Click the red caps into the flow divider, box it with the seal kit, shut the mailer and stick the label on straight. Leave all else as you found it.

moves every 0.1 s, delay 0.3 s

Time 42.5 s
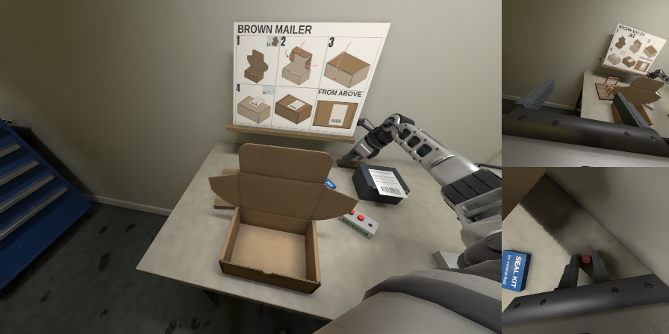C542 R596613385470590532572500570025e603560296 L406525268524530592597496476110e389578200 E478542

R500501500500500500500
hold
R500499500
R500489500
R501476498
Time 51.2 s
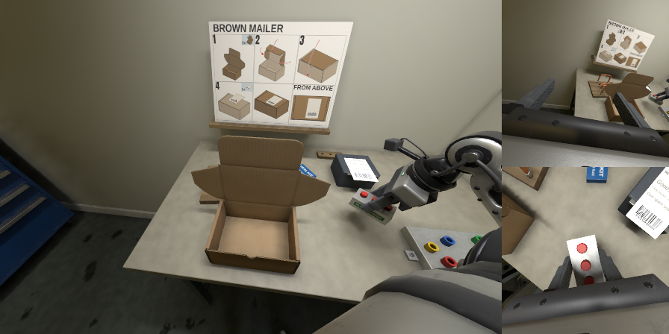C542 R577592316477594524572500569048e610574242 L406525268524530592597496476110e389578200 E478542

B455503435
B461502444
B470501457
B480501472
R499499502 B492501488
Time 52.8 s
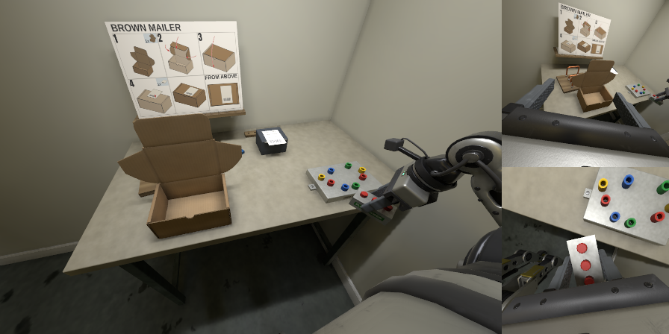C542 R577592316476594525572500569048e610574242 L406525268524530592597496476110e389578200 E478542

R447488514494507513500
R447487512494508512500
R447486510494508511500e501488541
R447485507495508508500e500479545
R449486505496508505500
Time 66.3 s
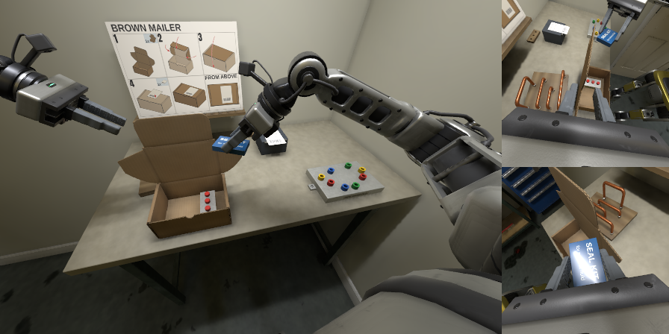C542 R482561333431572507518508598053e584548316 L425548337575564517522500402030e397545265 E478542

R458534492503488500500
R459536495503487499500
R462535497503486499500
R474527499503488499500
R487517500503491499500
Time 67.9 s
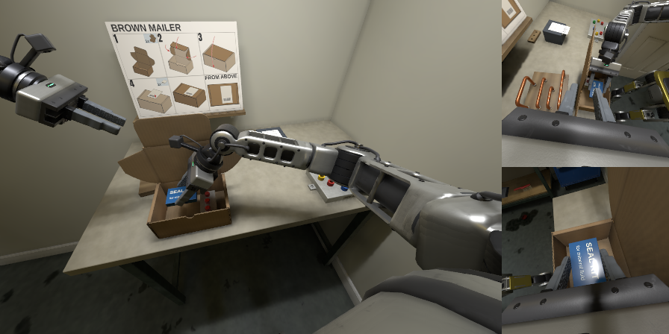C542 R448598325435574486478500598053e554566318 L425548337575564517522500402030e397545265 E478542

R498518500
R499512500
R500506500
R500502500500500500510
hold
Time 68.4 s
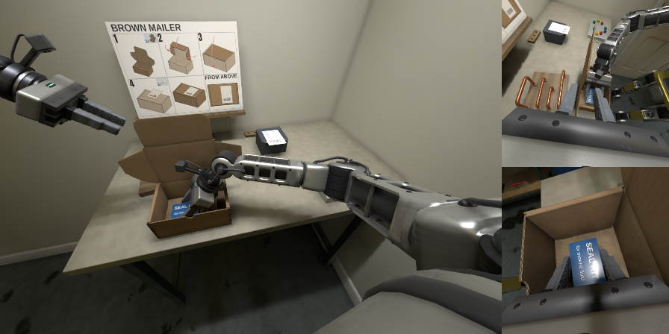C542 R446614325434574486478500598053e552571315 L425548337575564517522500402030e397545265 E478542

hold
R500500500
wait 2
R502486500
R504472501
R504466502
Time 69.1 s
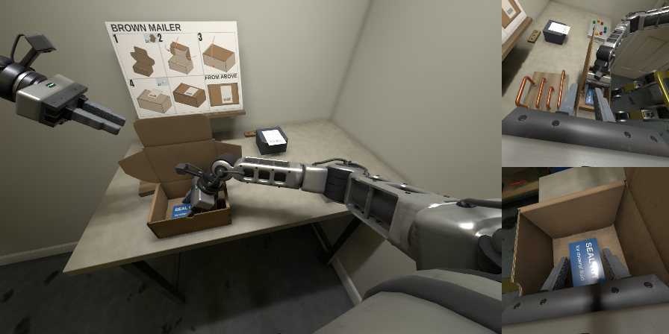C542 R446615324434574486478500598063e552572315 L425548337575564517522500402030e397545265 E478542

R504467500
R504467501
R506467500
R518466496499500502500
R531465492499500504500
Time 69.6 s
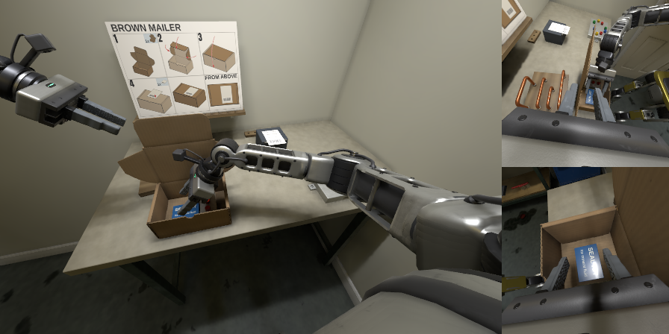C542 R448600325434574486478500598063e555565319 L425548337575564517522500402030e397545265 E478542

R539465493499500504500
R541466496499500503496
R540465502499500503500
R538465509499500503495
R535465518499500503500
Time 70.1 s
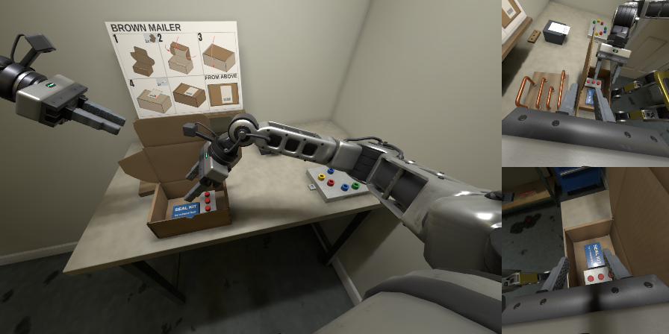C542 R462581322431571485479499598063e572558318 L425548337575564517522500402030e397545265 E478542

R530466526499500502497
R524470535499500502500
R518475542499500502500
R512482548500500502500
R505490551500500502500
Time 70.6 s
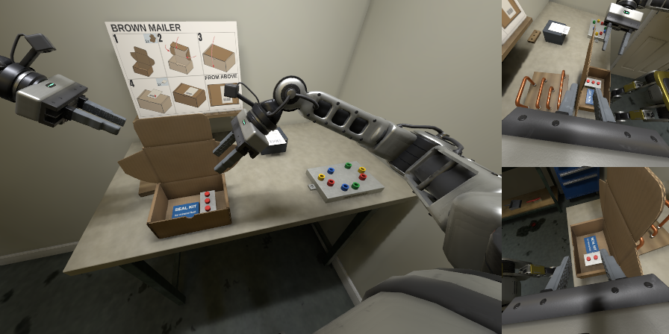C542 R481563331427567485479500598054e584550315 L425548337575564517522500402030e397545265 E478542

R499502551
R496515548500500501497
R496532535
R497543520500500500500
R500540507
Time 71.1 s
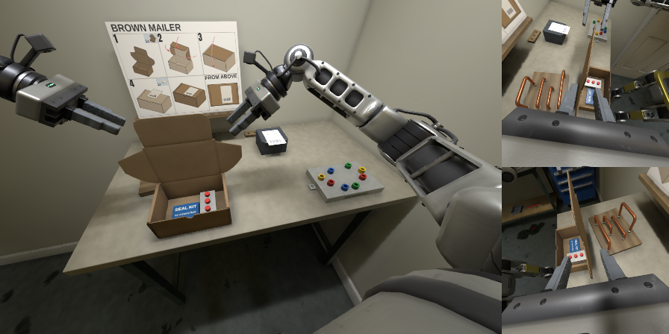C542 R485557357425564484479500598054e574548321 L425548337575564517522500402030e397545265 E478542

R501529499
R501515498501500499500
hold
R500500500500500500500
hold
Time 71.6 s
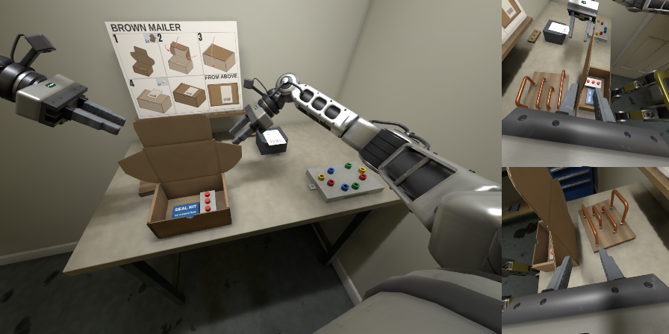C542 R485575364425564483478500598051e572554320 L425548337575564517522500402030e397545265 E478542

L503501501
R501502497 L517505504
R501504494 L531509507
R501504495 L531509507
R501502496 L522507505
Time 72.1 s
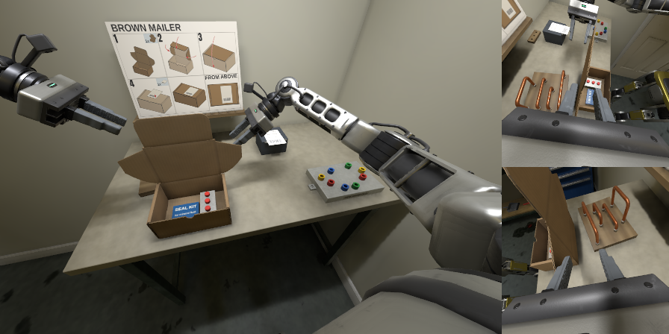C542 R485576364425564483478500598051e572555319 L428548338575564517522501402030e398546265 E478542

L510503502
L503501500
L500500500
hold
L500500500500500500470
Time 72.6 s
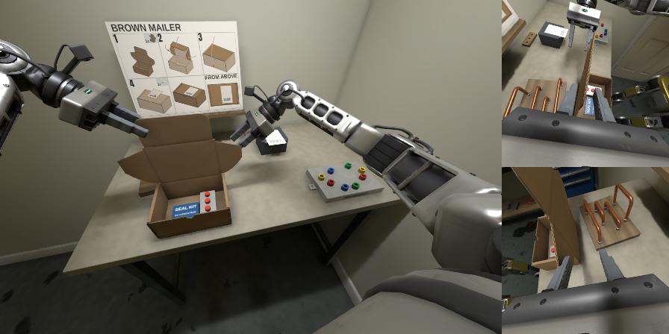C542 R485577362425564483478500598051e574556318 L438551340575564517522500402030e400549267 E478542

hold
hold
hold
R500500498
R501501487e512498496
R502501476e518500493
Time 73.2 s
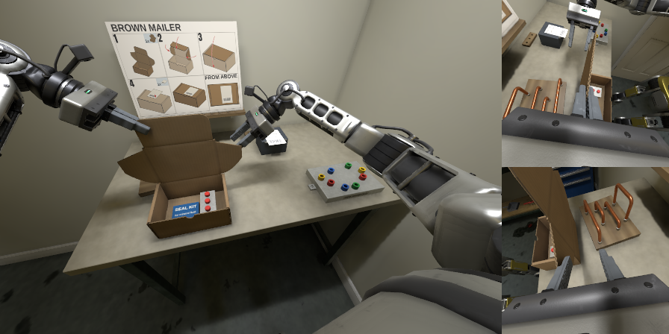C542 R485577362425564483478500598051e574556318 L438551340575564517522501402002e400549267 E478542

R498501473
R492500476
R486500479
R482500482
R479500487
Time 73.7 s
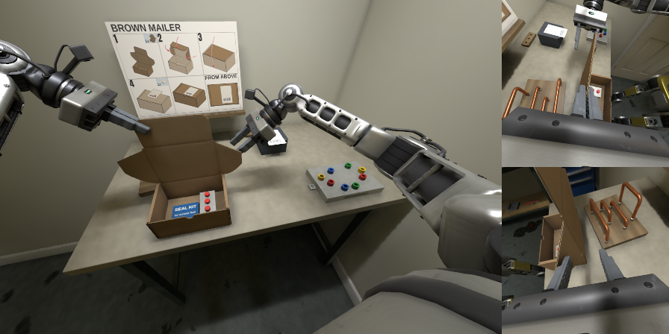C542 R485577353425564484479500598051e580556316 L438551340575564516521500402002e400549267 E478542

R478500491
R479500494
R480500495500500500492
R482500499
R485500502500500500482
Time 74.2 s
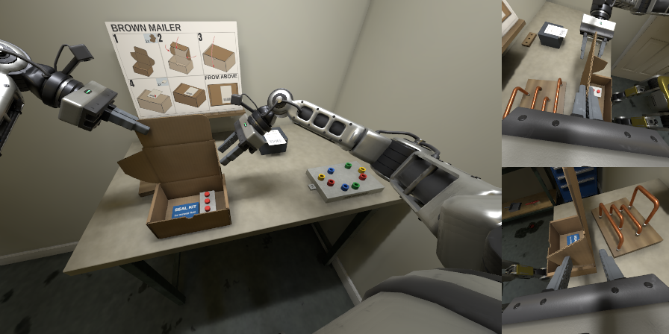C542 R475577345425564483478500598051e575557317 L438551340575564517522500402002e400549267 E478542

R490500504
R495500505
hold
R499500501
R499500501500501500487
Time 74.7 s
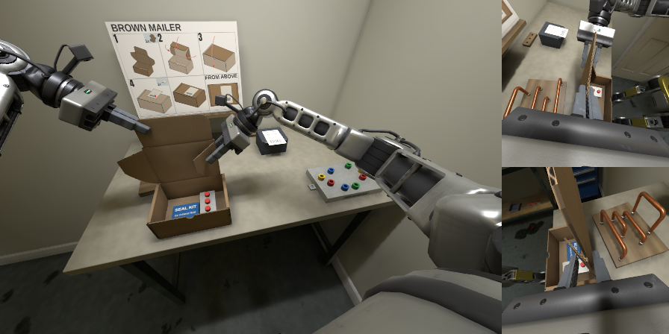C542 R468577345426565483478500597026e569557319 L438551340575564517522501402002e400549267 E478542

hold
hold
R500500501500500501486
hold
L500500500500500499512
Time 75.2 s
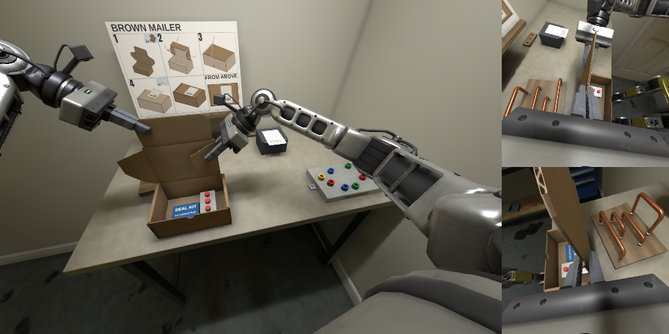C542 R467577346426565483478500598013e569557320 L438551340574564517522501402002e400550267 E478542

R500500500500501500500 L500500498
L501500494499500500517
L503500486
L505501478500500500512
L506504473e491520483
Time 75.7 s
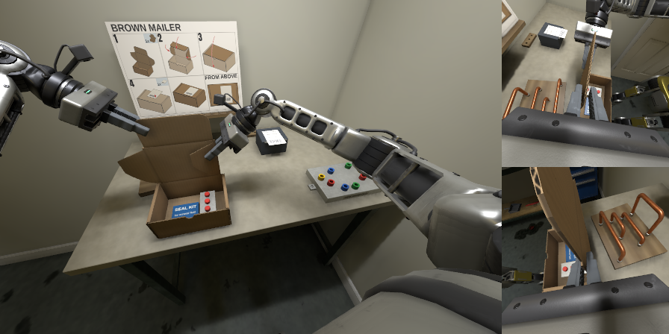C542 R467577346425564483478500598006e569557319 L438551339575564517522500402026e400550266 E478542

L506508472500500500507
L506514474
L505520478
L504524484
L502525489
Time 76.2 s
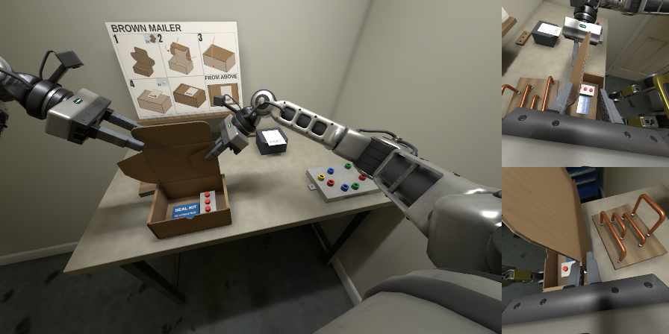C542 R467577345426565483476499597006e569557320 L441553328575564518523502403047e395560257 E478542

L501525495
L500523501
L499519504
L498515505
L499510503
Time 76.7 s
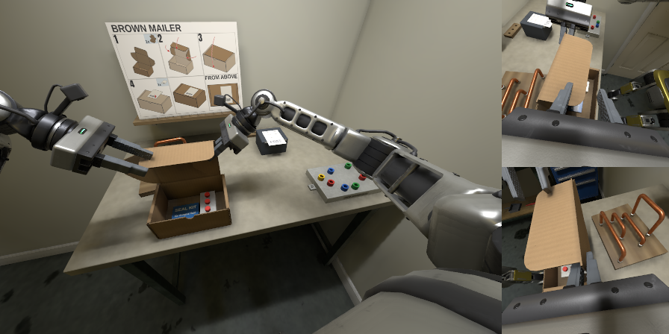C542 R467577346425564483478500597006e569558319 L442564321575564518522501402046e394567251 E478542

hold
hold
hold
hold
L485496496
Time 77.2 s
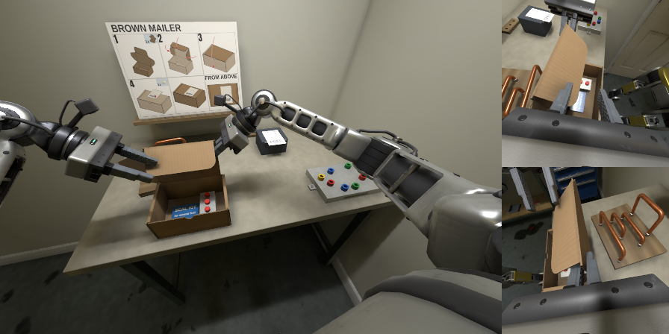C542 R467577346425564483478500597006e569558319 L442569323575564517522501402047e394568250 E478542

L470491494499500500485
L462490503
L464492515499500500480
L469492526
L473493532500500501485
L478497535
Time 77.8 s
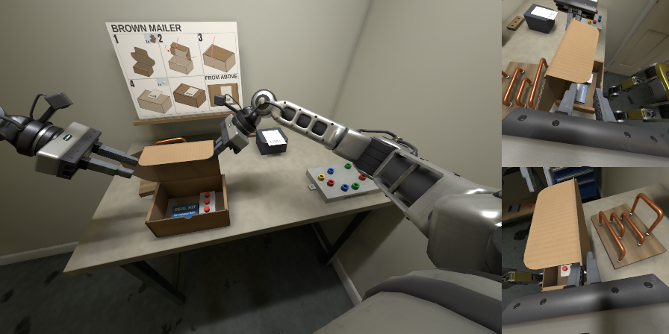C542 R467577346425564483478500598006e569557319 L428565324575564517522500402015e391563251 E478542

L482503533
L489517523
L495529510
L499531499
L501527491
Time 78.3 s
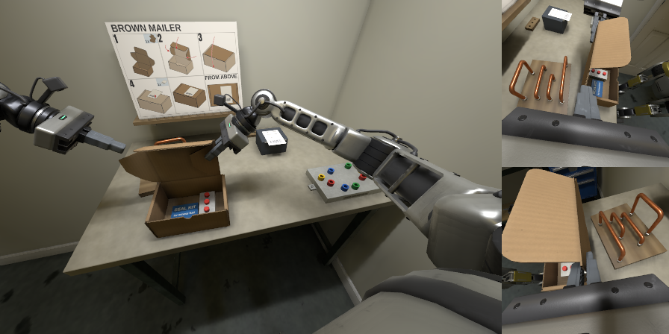C542 R467577346425564483478500598006e569557319 L417566340575564516521500402000e397549264 E478542

L504515484
L506506478e491524478
L511505476499500500500
L515502479
L520500483
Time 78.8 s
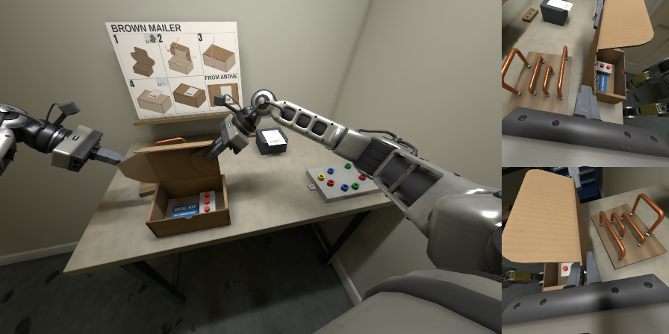C542 R467577346425564483477499597006e569557319 L418576335575564517522501402000e395559258 E478542

L523500487
L525500492
R500500501501502500500 L524500496
R501500496508502501500 L517503494
R502501490515501503500 L508507490
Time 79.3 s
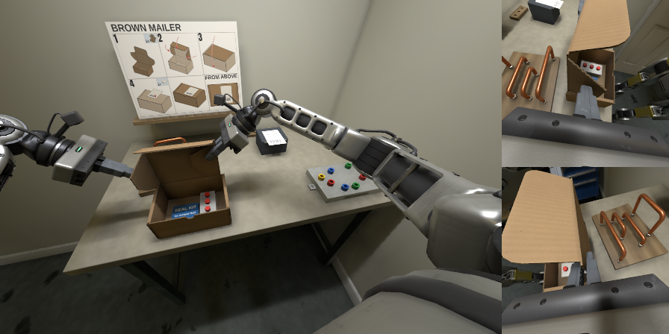C542 R467577346425564482477500597006e569557319 L429577327575564517523500403000e393567250 E478542

R503502487518500504500 L503509488
R503503487519500504500 L503511489
R502505487519500505500 L503512490
R502506487519500505500 L502513490
R502507487518499505500 L502514491
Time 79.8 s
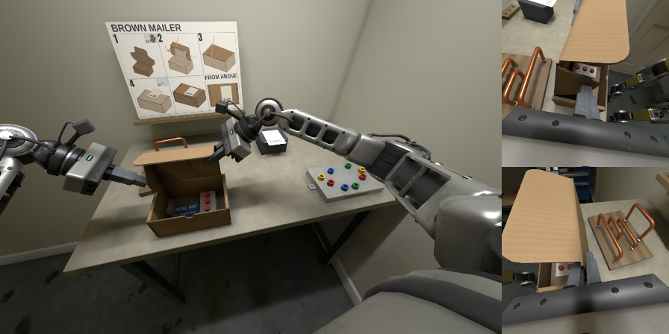C542 R469578341422563500479474594006e577558316 L434580322575564517522500402000e393571245 E478542

R502508488518499505500 L502514492
R502508488518499504500 L502515494
R502508489517500504500 L500513494500500500519
R501506493510500503500 L489500494499500500500
R500502497503499501500 L480484494498500499540
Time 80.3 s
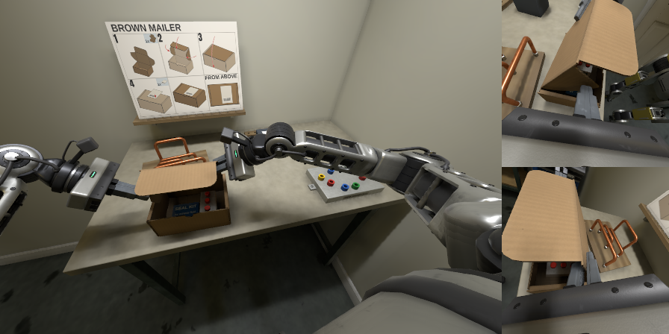C542 R470581335417552521482441578006e586562310 L434588317575564517522500402000e392575239 E478542

L484476497493500498532
L496474499488500498540
L507474501486501497534
L513477503487500497507
L519484505490500498500
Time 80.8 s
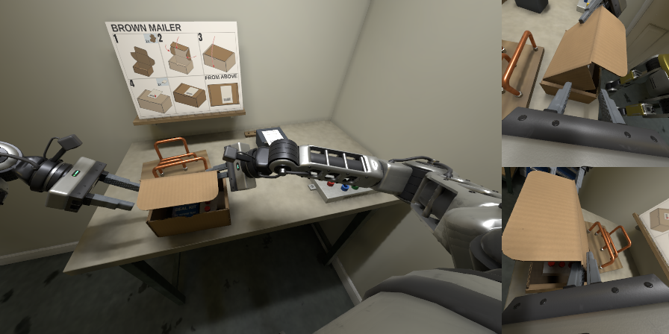C542 R470582333416548525483433573006e587564308 L429580315576564511522490403080e390570241 E478542

L525490505494500499500
L529496506
L529499507
L518500505
L506500502
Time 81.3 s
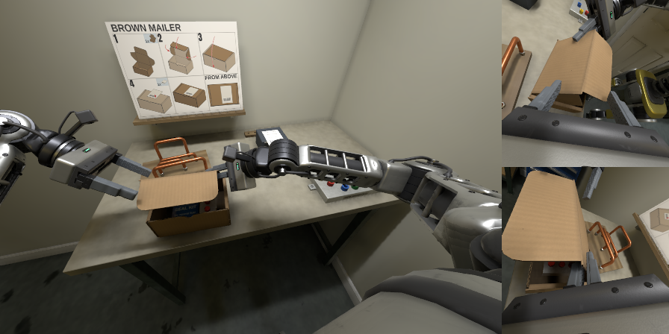C542 R470582333416548525483433573006e587564308 L440573317578562500521474406087e394567251 E478542

hold
hold
R500501499501502501510 L499508499507502501500
R501502498502504501535 L499515499514504502482
R504502496 L499513499515503503500
R508502495501501501509 L499508500514501503481
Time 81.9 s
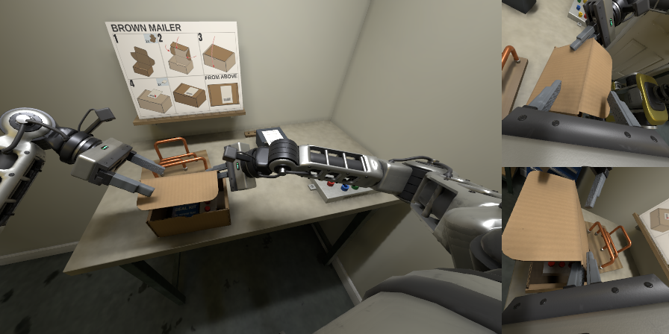C542 R470582333416548525483433573011e587565308 L445573318578562501521476405087e395568251 E478542

R516500495 L500506501513500503500
R523497495 L500506501514500503495
R532489494 L500506501516500503500
R537483494498501500500 L500507501517500503493
R530486499488505504500 L500508500517500504500
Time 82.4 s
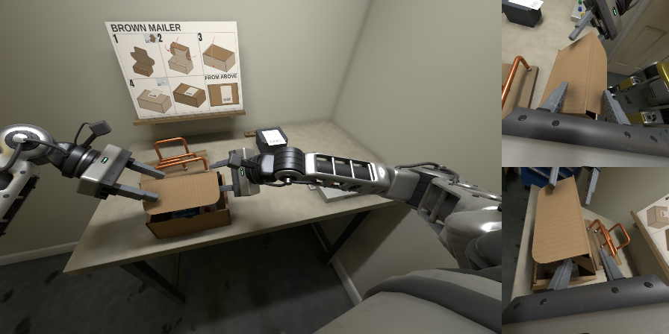C542 R475583331416547529487432572051e594564303 L444578318575564516518503402059e393573244 E478542

R521493505477508509500 L500510498517500503495
R518498511472510511500 L500513497517500503500
R520499514472510512495 L500515495516499503500
R521500516472511512500 L501515494514499503500
R522501519472511512496 L501515493510500502505
